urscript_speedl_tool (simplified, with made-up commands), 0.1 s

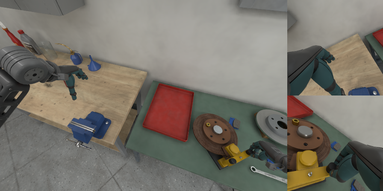R 559 655 130, 0 100 1, 33 0 94, 0, tips 16 36 123, 15 66 126, 5 35 118, -10 44 56. L -280 383 343, 0 100 0, -7 0 -100, 96, tips 15 12 123, 21 -106 124, 4 -106 125, -13 -107 122. Base. Camera 780, 0 79 61, 100 0 0

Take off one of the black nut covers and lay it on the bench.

right: speedl(in_tool([0.000, 0.000, 0.000, 0.00, 0.00, 0.00]), a=5)
right: rq_move(255)
right: set_thumb([-0.024, -0.178, 0.100])
right: set_index([0.001, 0.139, 0.067])
right: set_middle([0.008, 0.051, 0.029])
right: set_ring([0.000, 0.000, 0.000])
left: speedl(in_tool([0.000, 0.000, 0.000, 0.00, 0.00, 0.00]), a=5)
left: rq_move(0)
left: set_thumb([0.000, 0.000, 0.000])
left: set_index([0.000, 0.000, 0.000])
left: set_middle([0.000, 0.000, 0.000])
left: set_ring([0.000, 0.000, 0.000])
set_base([0.000, 0.000, 0.00])
